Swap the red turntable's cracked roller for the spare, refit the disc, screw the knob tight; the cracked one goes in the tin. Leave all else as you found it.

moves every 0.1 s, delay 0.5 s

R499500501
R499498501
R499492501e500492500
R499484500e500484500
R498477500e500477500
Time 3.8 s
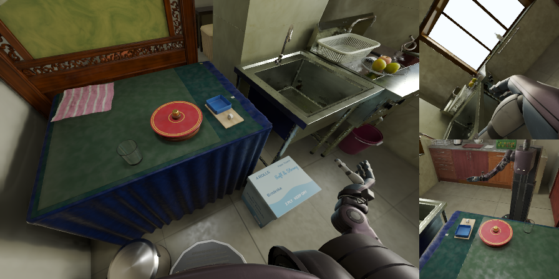C552 R616616317501496600599513499081t513490603i518589604m503590605r489590602l476588586e585604210

R498472500e502474500
R499470501e504473500
R499474501e502476500
R499478501e500478500
R499477501e500478500
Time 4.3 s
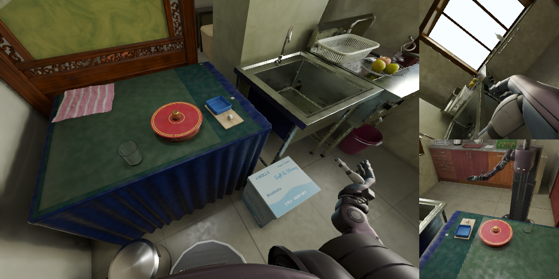C552 R616616317501496600599513499081t513490603i518589604m503590605r489590602l476588586e585602210

R499477500e500478500
R499478500e500478500
R499479500e499478500
R499478501e500478501
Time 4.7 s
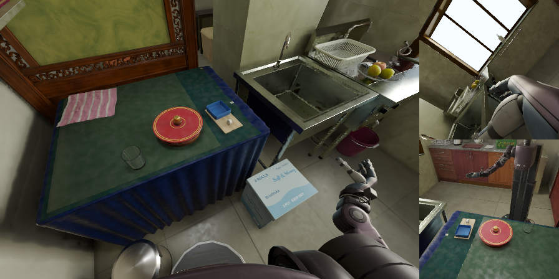C552 R616615317501496600599513499081t513490603i518589604m503590605r489590602l476588586e586602210

R498479501e499479501
R498485501e496483502
R499493501
hold
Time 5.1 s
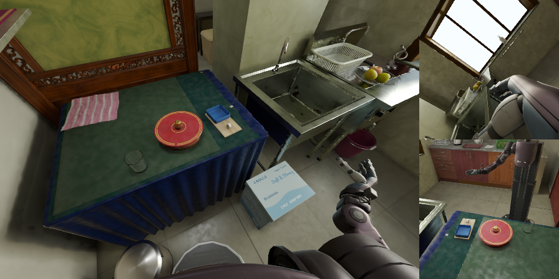C552 R616615317501496600599513499081t513490603i518589604m503590605r489590602l476588586e586601210

hold
hold
hold
hold
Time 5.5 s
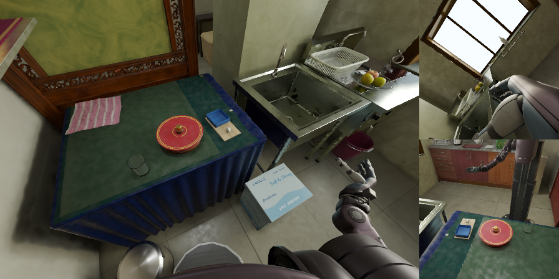C552 R616616317501496600599513499081t513490603i518589604m503590605r489590602l476588586e585603210

B501499503
B504498510
B507495521
B511492531
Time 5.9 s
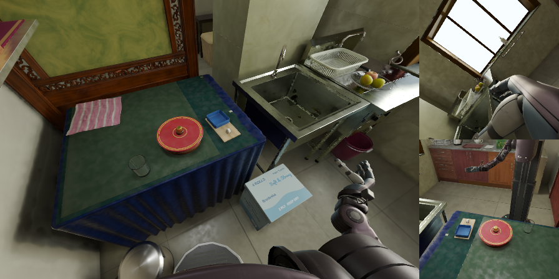C552 R616616317501496600599513499081t513490603i518589604m503590605r489590602l476588586e585604210

B515490542
B519488551
B522487559
B524485566
B526484573
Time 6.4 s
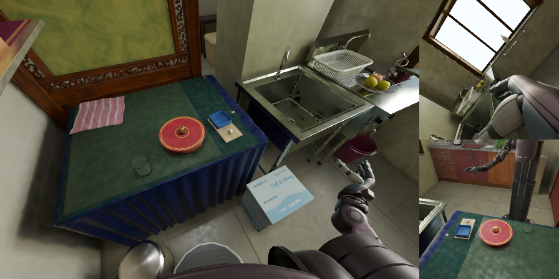C552 R617616318501496600599513499081t513490603i518589604m503590605r489590602l476588586e585604211

B528482577
B530482581
R498500501 B531482583
B531482584
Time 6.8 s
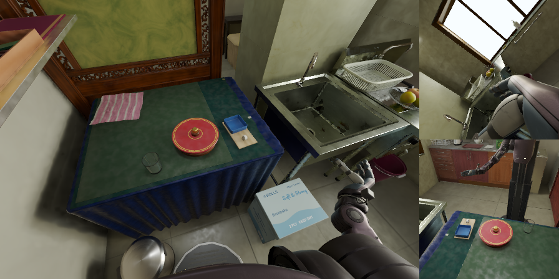C552 R616616318501496600599513499081t513490603i518589604m503590605r489590602l476588586e585604211

B531481583
B529482580
B528483576
B527484573
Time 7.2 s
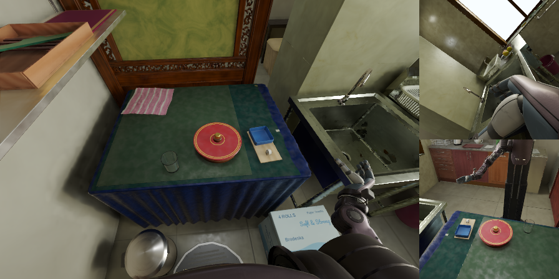C552 R616616318501496600599513499081t513490603i518589604m503590605r489590602l476588586e585604215

B524485565
B520487557
B517489549
B515491540
